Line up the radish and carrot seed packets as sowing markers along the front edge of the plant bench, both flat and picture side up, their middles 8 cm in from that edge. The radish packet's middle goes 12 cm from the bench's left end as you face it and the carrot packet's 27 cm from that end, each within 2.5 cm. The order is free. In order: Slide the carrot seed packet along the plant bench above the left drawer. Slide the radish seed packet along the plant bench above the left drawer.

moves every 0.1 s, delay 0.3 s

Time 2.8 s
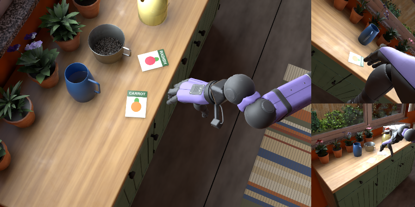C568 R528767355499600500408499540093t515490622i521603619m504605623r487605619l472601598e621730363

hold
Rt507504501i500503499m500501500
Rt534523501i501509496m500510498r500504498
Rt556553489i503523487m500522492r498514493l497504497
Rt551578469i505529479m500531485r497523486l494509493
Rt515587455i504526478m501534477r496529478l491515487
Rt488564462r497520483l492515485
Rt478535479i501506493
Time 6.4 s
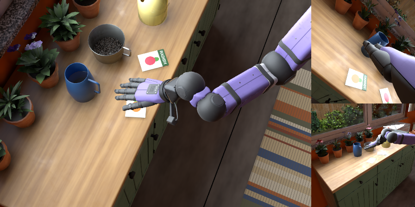C568 R499779359499600500405500532027t556604574i526640592m505651596r483641593l460620581e591742375

R500521500e500521500
R500521500e500521500
R500521500e500521500
R500520500i500500499e500521500
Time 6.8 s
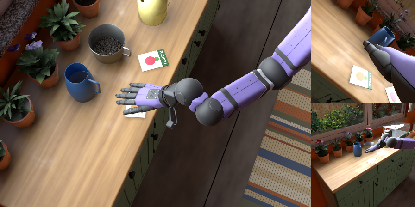C568 R499788359499600499405499532027t556604574i526640593m505651596r483641593l460620581e591751375

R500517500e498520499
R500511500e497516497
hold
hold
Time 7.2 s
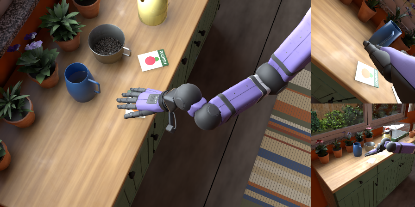C568 R499797359499600500405499532027t556604574i526640593m505651596r483641593l460620581e591760375

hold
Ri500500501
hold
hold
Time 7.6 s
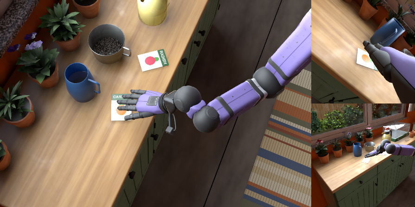C568 R499798359499600499405499532027t556604574i526640592m505651596r483641593l460620581e590762374

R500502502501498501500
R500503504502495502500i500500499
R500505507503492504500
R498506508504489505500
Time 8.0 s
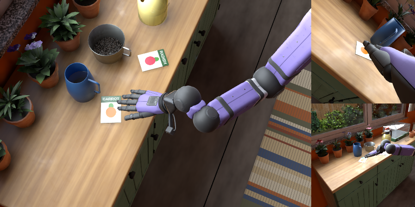C568 R499798359499600500405499532027t556604574i526640593m505651596r483641593l460620581e591762375

R498507510505487506500
R496507511504485507500
R495508512503484507500i500500501
R493509512502484507500
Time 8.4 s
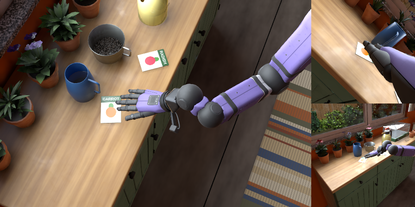C568 R498801362494600504402493519027t556604574i526640592m505651596r483641593l460620581e599765381

R492509511500484506500
R493510510498484505500
R494511510495484503500i500500499
R495511509493485502500
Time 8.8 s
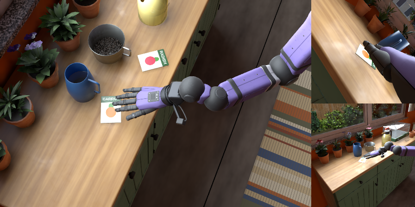C568 R495804366483598507401484496027t556604574i526640592m505651596r483641593l460620581e609768390

R496510509493486500500
R498508508492488499500
R498505507493491498500
R499504506495493498500i500500501
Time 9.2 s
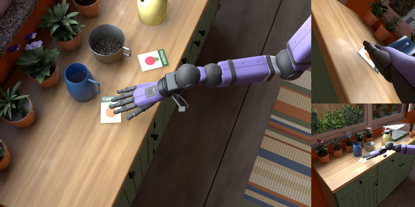C568 R493808370480598497405479476027t556604574i526640592m505651596r483641593l460620581e610768394

R499502503497496499500
hold
hold
Ri500500499
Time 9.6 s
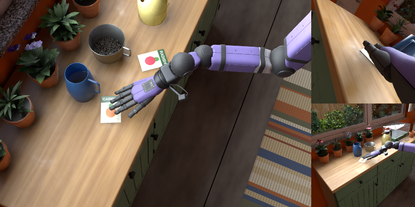C568 R492810372483598487408479466027t556604574i527640592m505651596r483641593l460620581e605767396

Ri500501499
R497505500i500500499
R492510498
R492512498500500499500i500499501
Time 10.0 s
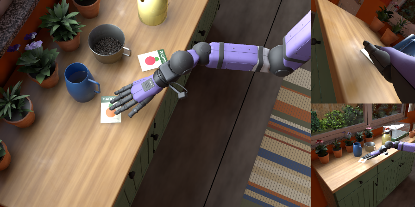C568 R492810372483598486409479465027t556604574i526640592m505651596r483641593l460620581e605767396

R496509499
hold
hold
R500501495
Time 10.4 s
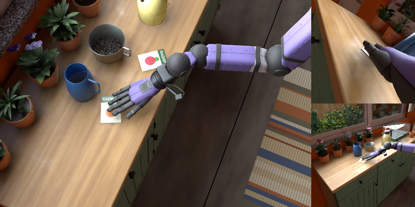C568 R490814372484598486408480465027t556604574i526640592m505651596r483641593l460620581e603767396

R501502489500502500500
R501502478500505500500
R501501469500508500500
R500501458500510501500
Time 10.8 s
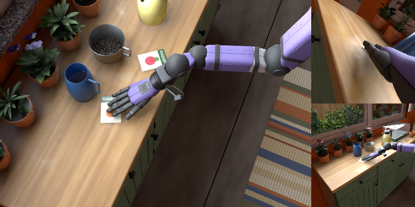C568 R490815370484598486408480466027t556604574i526640593m505651596r483641593l460620581e603767395

R499502451500512501500
R499502447500513500500
R498502446501513500500
R498502447501513500500
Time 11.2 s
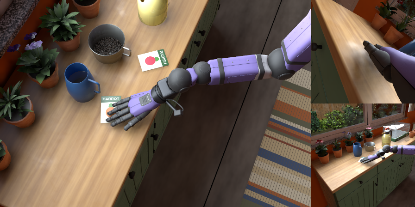C568 R490815356482598487405480477027t556604574i526640593m505651596r483641593l460620581e605767390

R498502447500513500500
R497502452500512501500
R497502460501511501500
R498502471501508500500
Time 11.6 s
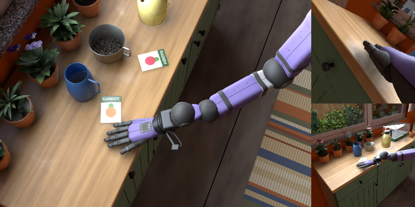C568 R489816334480598491402480496027t556604574i527640593m505651596r483641593l460620581e597764378

R499502479500505499500
R500502489
R500501496500501500500r500499501
R500501500r500499502
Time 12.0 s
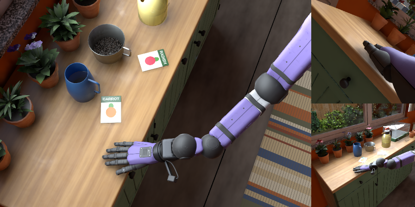C568 R488817319479598494403479509027t556604574i527640593m505651595r482642592l460620581e590759366

hold
hold
R500496500
R500489500r500497503
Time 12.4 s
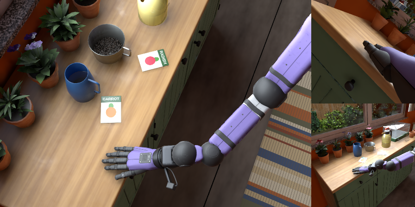C568 R488817317478597494403479511027t556604574i527640593m505652595r482642592l460620581e590758364

R500484503500499499500r500499501
R501483507500497499500r500501499
R501484516500495500500
R502484525500493500500
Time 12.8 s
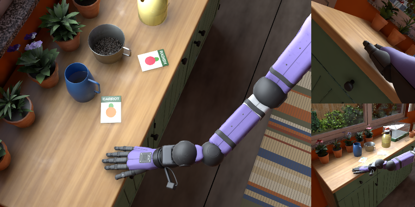C568 R488815317478597494403479511027t556604574i527640593m505651596r482640594l460620581e590759365

R503485536500491500500
R502487544500489500500
R502492550500489500500
R501495551499489500500
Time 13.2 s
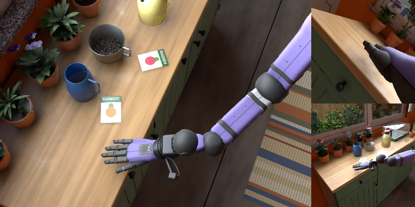C568 R488808325480598493402480503027t556604574i527640593m505651596r482642593l460620581e595763374

R502500551499489500500
R501504551500489500500
R501509549500489500500
R500512547499488500500
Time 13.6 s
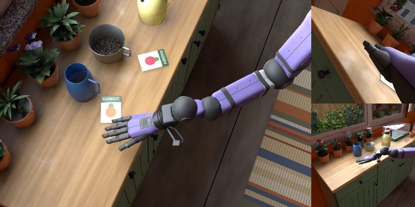C568 R489804345481598490403479487027t556604574i527640593m505651596r482642593l460620581e603767388

R501515538499490500500
R501514527499493500500
R501513514500495499500
R500510509500496499500
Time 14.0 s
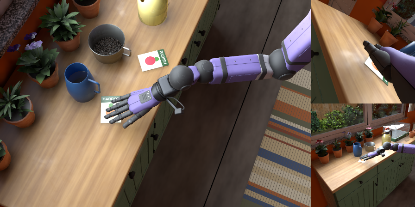C568 R490808366482598487406479471027t556604574i527640593m505651596r482642593l460620581e605767394

R499506504500498500500
hold
R500500500
hold
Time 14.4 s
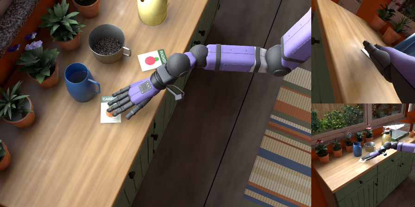C568 R490813372484598485409480465027t556604574i527640593m505651596r482642593l460620581e603767396

hold
R499504500
R499509500
R500510500
R501509500
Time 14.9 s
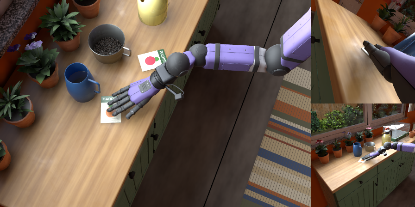C568 R490813372484598485409479465027t556604574i527640593m505651596r482642593l460620581e603767396

R500506495500501500500r500498502
R501504488500503500500r500498502
R502502477500505499500m500499501r500498502
R502502468501507499500m500499501
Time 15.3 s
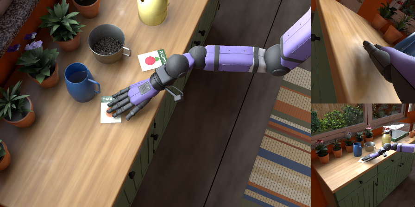C568 R490817372483597485409479465027t556604574i527640592m505652595r483643591l460620581e603767396

R501502458501510499500
R501503450500512499500m500499501r501498502
R501503445500512498500m500499501
R500502445501513498500r502498503
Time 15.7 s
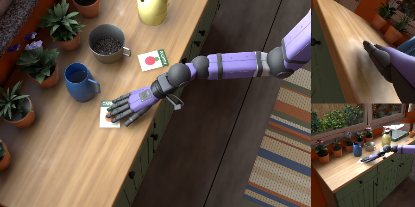C568 R489817362481597487406478473027t556604574i526640592m504652594r482642591l460620581e605767392

R499502444501513499500m501498502r502499502
R500503444501513499500m501496504r502498503
R499502450501511499500i501500500m501495505r501497504
R499502457500509498500m501496504r501496505
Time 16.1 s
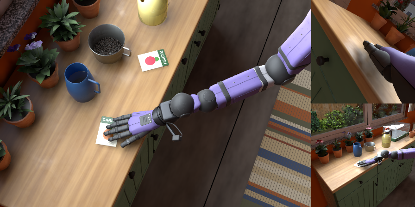C568 R489817341479597490403478492028t556604574i526640592m504652594r482643591l460620581e600766383

R500502469500507498500
R501503478501505498500m502498502
R501503487r501496505
R501503494500501498500
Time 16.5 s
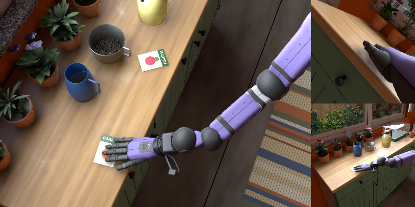C568 R487817322478597493403478507027t556604574i527640592m504651594r482643591l460620581e591760368

Rm501495507
Rm501495507r501497504
Rm501495507
R502498500r501497503
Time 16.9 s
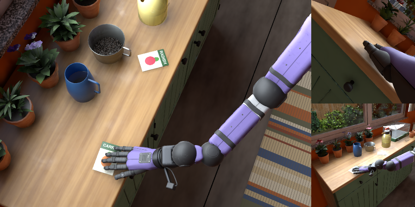C568 R487817317477597495403478511027t556604574i527640592m505651594r482642592l460620581e589758364

R502491500m500494507r501496504
R503488502
R503487507m500498502r500501499
R507486518500501499500m499503496r499503497
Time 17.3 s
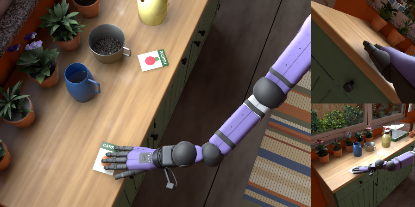C568 R487816317477597495403478511026t556604574i527640592m505649598r483640594l460620581e590759364

R512484530500502500500m499505495r499503497
R517486540500503500500
R519489545500503500500m500502498
R519492547500503500500
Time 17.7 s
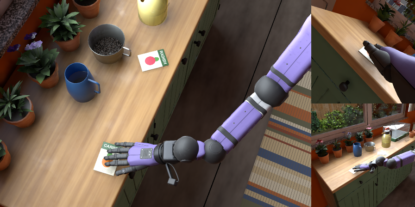C568 R490810322479598495403479511025t556604574i527640592m505647600r483641594l460620581e594761369

R519495548500503500500m500501499r500500499
R519497549500503500500m500499500
R520498549500503499500m500499500r500500499
R520499549500503499500r500500501
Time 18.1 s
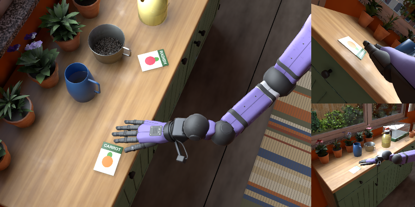C568 R497805341478597496403479516026t556604574i527640592m504650597r482642593l460620581e604766381

R519500548500504500500r500500501
R519502549501504500500
R519503549501503500500m500500501
R520504548500503500500r500501499
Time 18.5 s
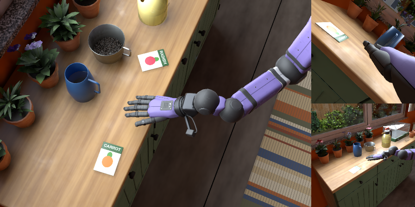C568 R506804362479598496404480520026t556604574i527640592m504649597r482642592l460620581e617768392

R520506548500503500500m500501500r500500499
R519508548500503501500
R518511548500503501500
R517513541500503500500
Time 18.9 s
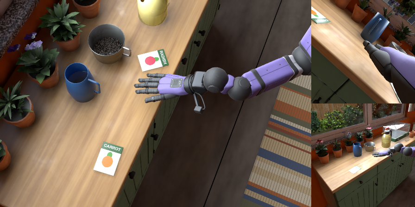C568 R514806382479598498405480524026t556604574i527640592m504649598r482642593l460620581e631768398

R513513532500503500500
R508512520r500500501
R504509511
R502505505
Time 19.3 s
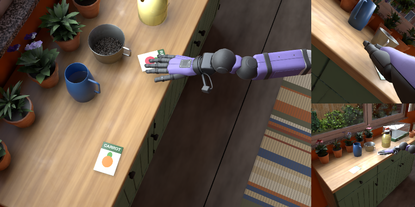C568 R521810400478598499406480528026t556604574i527640592m504650597r482641592l460620581e642766395

R500502502
Rr500501499
hold
hold
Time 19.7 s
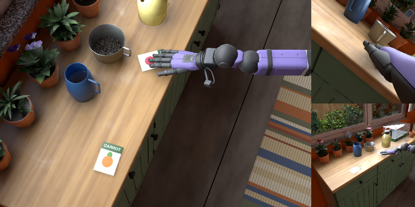C568 R523813405478598499407479529026t556604574i527640592m504650597r483642593l460620581e643765393

R500504500
R501508500
R501510500
R500509500
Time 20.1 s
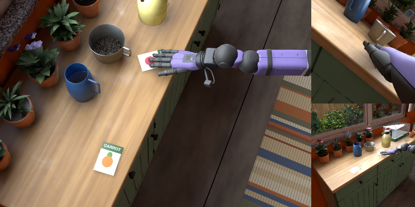C568 R523814405478598499407479529026t556604574i527640592m504650597r482642592l460620581e643765393

R497507496m500498502
R494504491500498500500m500498502
R488502482500495499500i499500500r500499500
R481502474500493498500m501497503
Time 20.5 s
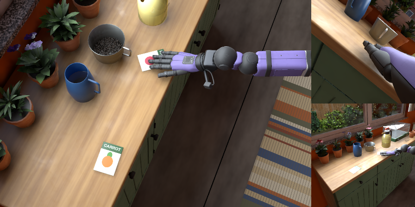C568 R522817404477597499407478529028t556604574i527640592m504652594r482643591l460620581e643765393

R474502465499491498500
R469502460499490498500
R466502456500489499500i500499501r501499501
R465502456500488499500m502497504
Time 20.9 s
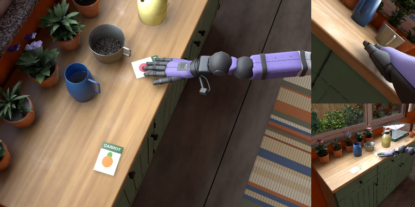C568 R515817395477597498405478521028t556604574i526641592m503652593r482644590l460620581e636767395

R465502457499488498500m502497505r501498502
R464502458499488498500i501499502m502496505r501496504
R463502457500488498500m502495506
R463502458500488498500m502494507
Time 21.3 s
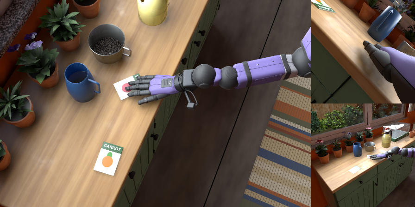C568 R501817377477597494403478506028t556604574i526640592m504652594r482643590l460620581e621769394

R463503459500488498500r501497503
R463503459500488498500i500498503r501496505
R463503458500488498500m502494507
R464503457500488497500
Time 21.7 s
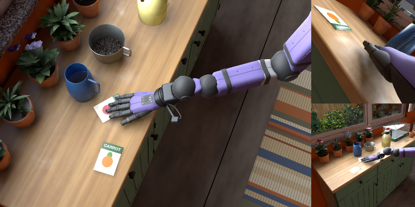C568 R485817361478597491403477491027t556604574i527640593m504651595r482641592l460620581e603767390

R466503457500488497500i499498502
R467503456500488497500
R470503454500488497500i499499500m502495506
R474503451500488497500i500501498
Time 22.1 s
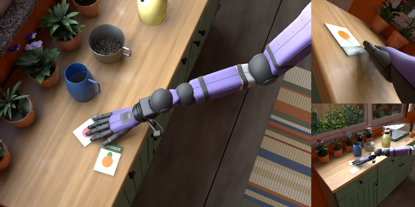C568 R469816343479597488406477476025t556604574i527638595m504650597r483640594l460620581e584761384

R484503451500489497500i500503496
R494503451500489498500m502496505
R508503452501489498500i500501499
R519503455501489498500m502495505
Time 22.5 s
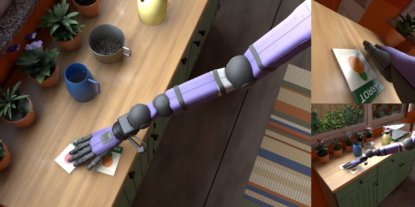C568 R458816324482597485410477462025t556604574i526639593m504649598r483640594l460620581e565748375

R527503462501490497500m502493507
R530504471501491498500m502494506r500499502
R527504480501493498500m502497503r500499501
R522505487500495498500m502498502r500501499
